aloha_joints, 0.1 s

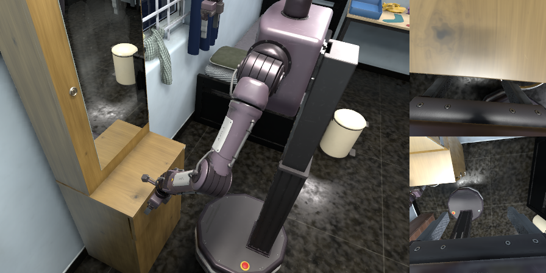R joints 153 44 -130 122 -76 40 157, 391 -209 1242, 0 0 -100, 0 -100 0, 110. L joints 5 41 -57 70 -6 -26 68, 384 290 649, 38 0 -92, 0 -100 0, 92. Torso joints 853. Base. Camera -35 886 1730, 25 -69 -68, -91 -41 8
[0.094, 0.711, -0.995, 1.216, -0.102, -0.459, 1.190, 0.84, 2.674, 0.770, -2.271, 2.135, -1.325, 0.695, 2.748, 1.00, 0.853, 0.000, 0.000, 0.000]

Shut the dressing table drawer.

[0.109, 0.703, -0.992, 1.203, -0.092, -0.451, 1.180, 0.84, 2.672, 0.769, -2.271, 2.133, -1.325, 0.694, 2.747, 1.00, 0.853, 0.000, 0.000, 0.000]
